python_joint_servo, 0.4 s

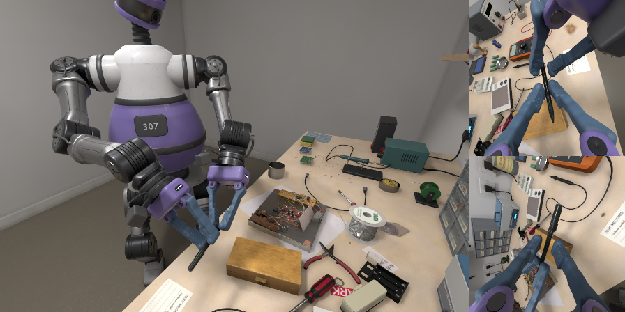R joints 58 -12 -45 48 -136 51 73, 668 154 151, 44 61 -65, -37 -54 -76, 19. L joints 28 6 -7 97 22 -78 151, 634 186 150, 66 -31 -68, -57 -80 -19, 7. Torso joints 236. Camera 971 146 466, -88 19 -43, 21 98 -1
right.servo_j([1.011, -0.215, -0.778, 0.830, -2.375, 0.893, 1.268])
right.gripper.move(0.019)
left.servo_j([0.488, 0.103, -0.122, 1.688, 0.388, -1.361, 2.639])
left.gripper.move(0.007)
torso.move(0.236)

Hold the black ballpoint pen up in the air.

right.servo_j([1.028, -0.198, -0.873, 0.847, -2.392, 0.854, 1.351])
left.gripper.move(0.000)
